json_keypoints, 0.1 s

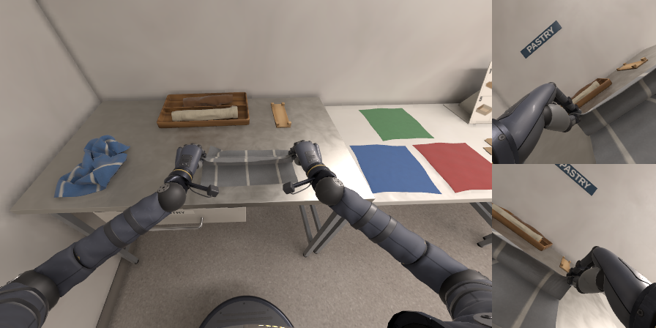R 595 -195 949, 68 8 -73, 72 9 68, 0, tips 15 42 124, 22 50 126, 6 49 127, -12 47 122, -27 49 109. L 599 125 949, 68 -11 -73, -72 11 -69, 0, tips 13 -39 124, 21 -49 125, 5 -50 126, -12 -47 122, -28 -49 109. Base. Head -3 49. Camera 128 -4 1437, 66 -3 -75, -5 -100 0
{"right": {"points": [513.7, -205.2, 1036.3, 587.9, -196.3, 941.9, 602.4, -194.4, 955.6], "thumb": [14.5, 42.1, 124.4], "index": [21.5, 50.1, 125.6], "middle": [5.6, 48.6, 126.7], "ring": [-12.4, 47.3, 121.8], "little": [-27.2, 49.0, 109.2]}, "left": {"points": [517.3, 137.8, 1035.9, 591.6, 126.0, 941.9, 605.9, 123.7, 955.7], "thumb": [13.5, -38.9, 124.2], "index": [20.9, -48.6, 125.1], "middle": [5.1, -49.6, 125.9], "ring": [-12.5, -46.8, 122.0], "little": [-28.0, -49.1, 109.3]}, "base": [0.0, 0.0, 0.000], "head": [-0.052, 0.851]}

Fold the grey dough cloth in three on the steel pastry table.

{"right": {"points": [496.1, -206.0, 1019.5, 573.7, -196.4, 927.9, 587.6, -194.6, 942.1], "thumb": [19.0, 72.0, 110.1], "index": [19.1, 31.0, 116.9], "middle": [4.7, 38.0, 120.5], "ring": [-12.4, 47.4, 121.9], "little": [-27.2, 48.9, 109.2]}, "left": {"points": [499.8, 138.7, 1019.3, 577.4, 126.7, 927.9, 591.2, 124.5, 942.2], "thumb": [18.6, -68.8, 110.2], "index": [19.0, -30.9, 117.1], "middle": [5.0, -40.1, 120.6], "little": [-27.9, -49.1, 109.3]}}
